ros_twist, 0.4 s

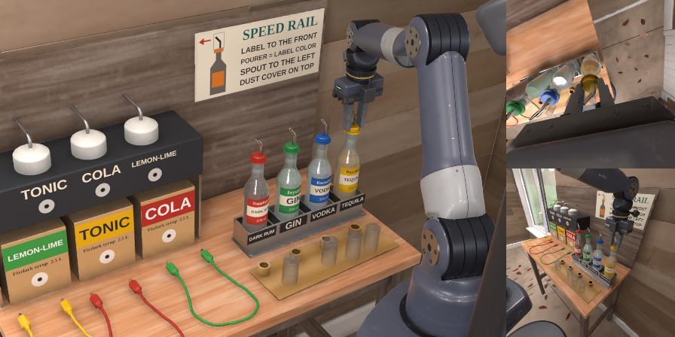R 476 -325 251, 1 -1 -100, -37 -93 0, 27. Base. Camera -289 1112 1125, 50 -68 -53, -79 -61 5

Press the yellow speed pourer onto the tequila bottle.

twist: {linear: {x: 0.000, y: 0.001, z: -0.033}, angular: {x: 0.00, y: 0.00, z: 0.00}}
gripper: {position: 0.001}
cmd_vel: {linear: {x: 0.000, y: 0.000}, angular: {z: 0.000}}
